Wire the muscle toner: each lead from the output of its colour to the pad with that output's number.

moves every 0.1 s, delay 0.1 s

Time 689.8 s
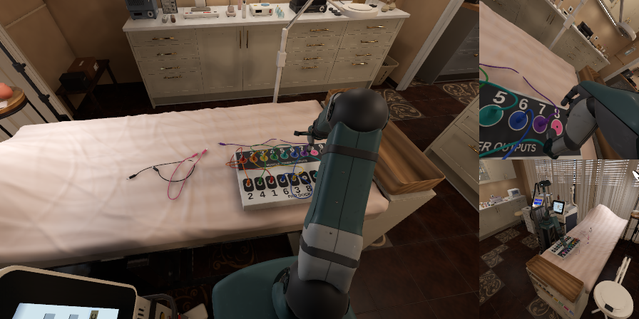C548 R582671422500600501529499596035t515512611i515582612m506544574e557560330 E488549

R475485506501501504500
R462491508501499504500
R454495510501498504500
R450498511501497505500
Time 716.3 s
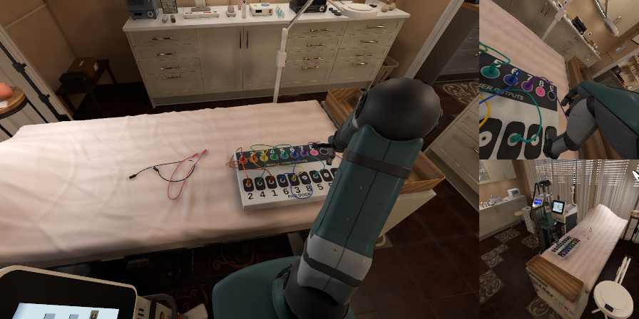C548 R592663397508600499531499595035t515512611i515581612m506544574e559547314 E488549

R446500515499485498500
R446500515499485497500
R445500516500485497500
R445500516500485497500
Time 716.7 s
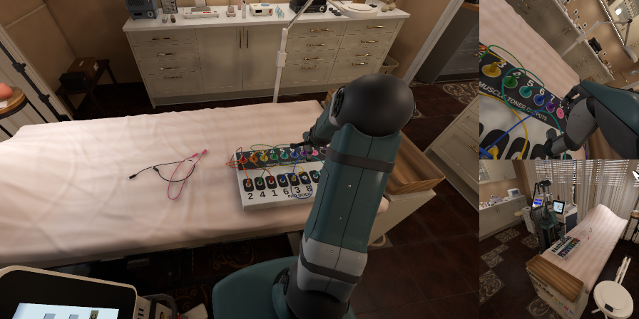C548 R567663404513599500506499600035t515512611i515581612m506544574e549547316 E488549

R445500515500485498500
R445500515500485498500
R445500514500485497500
R446500514501486497500
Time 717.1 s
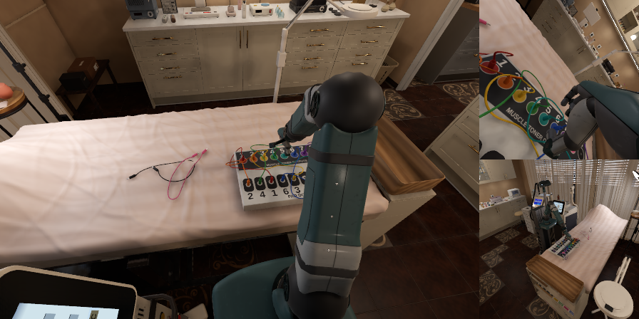C548 R547663410516599503486500599035t515512611i515581612m506544574e543548319 E488549

R446501514501486498500
R446500515501486498500
R445500514501486498500
R445500514501487498500
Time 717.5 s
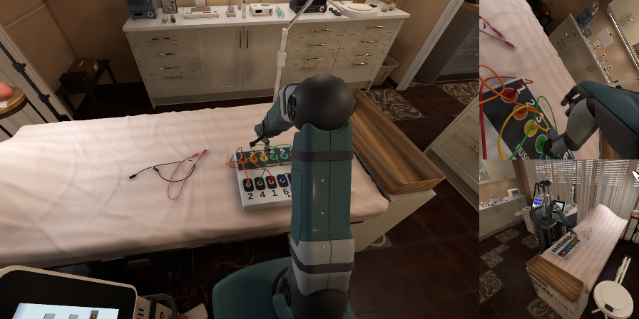C548 R525663416519598507465500594035t515512611i515581612m506544574e535550322 E488549

R446500513501487498500
R446500514502487498500
R447500513502488498500
R447500513502488498500
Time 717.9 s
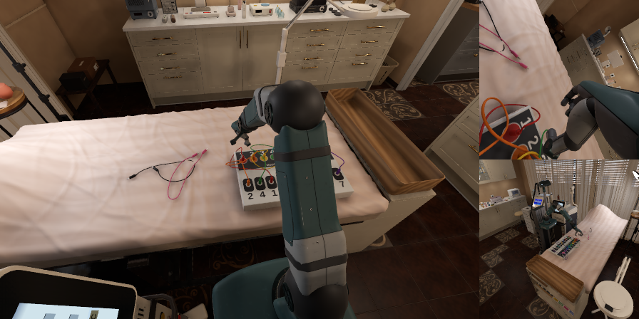C548 R502663423521597513448500585035t515512611i515581612m506544574e526555326 E488549

R447500513502488498500
R446500514502489498500
R447502514502489498500
R450510512502490498500
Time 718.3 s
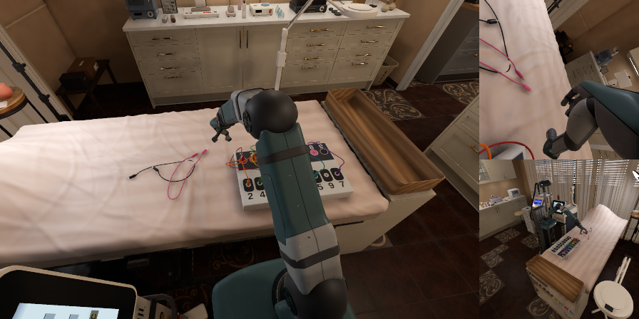C548 R477664430522595520432500573035t515512611i515581612m506544574e514564332 E488549

R456517510502491499500
R473513506
R490504502501498500500
hold
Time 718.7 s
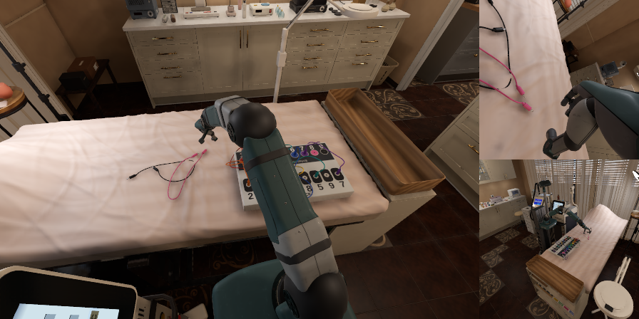C548 R465669433522595523427500568035t515512611i515581612m506544574e509571335 E488549

R500500499
R499504500
R493521502501499500500
R487539504501497499500
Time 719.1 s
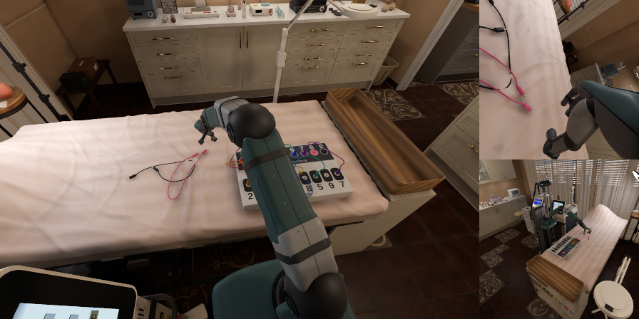C548 R465670433522595524426500567035t515512611i515581612m506544574e508572335 E488549

R486546504501497499500
R488541503501497499500
R492531501
R494522501501499500500
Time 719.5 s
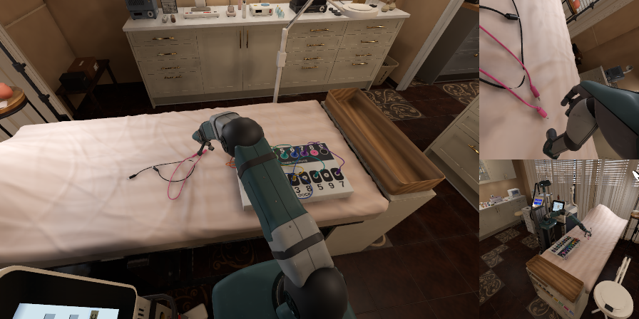C548 R459688434522594526423501564035t515512611i515581612m506544574e504585340 E488549

R496512501
hold
hold
hold
Rt501511496i502488496
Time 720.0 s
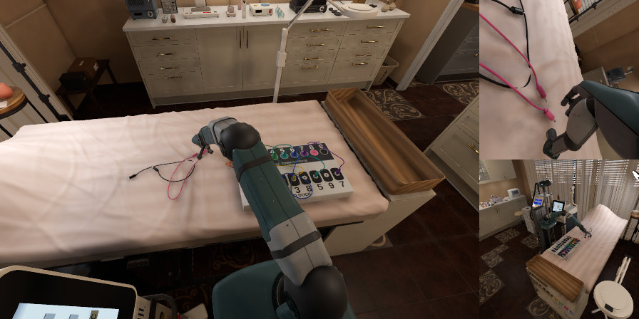C548 R458692435522594526423500563035t515512611i515581612m506544574e503590342 E488549

Rt501512496
hold
Rt500502499
Rt500501498i501493497m500499499
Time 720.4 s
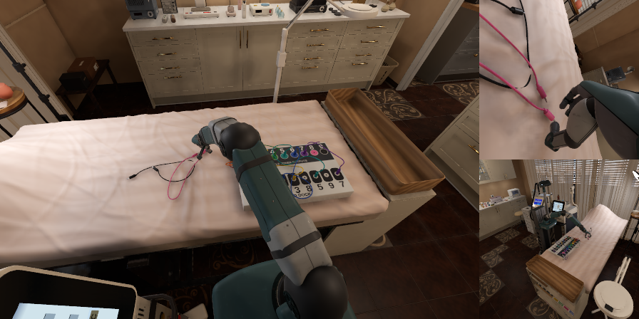C548 R458692435522594526423500563019t516523607i517570608m506544574e503590341 E488549

Rt500498500i500499500m500499500
Rt501502500
Rt501507498i501495498m500500499
Rt501502500i500501501m500500501
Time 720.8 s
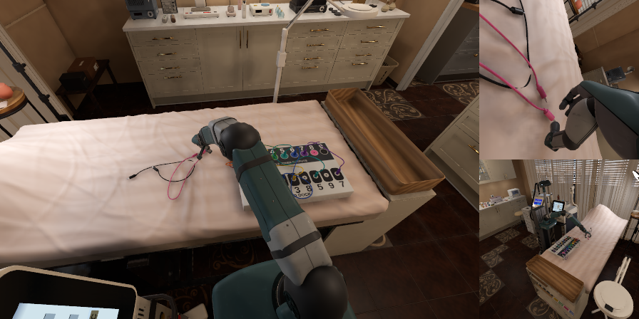C548 R458692435522594526423500563017t517524607i517568607m506543574e503590341 E488549

Ri500502501
R500503501t500498501
R499509502
R498514503
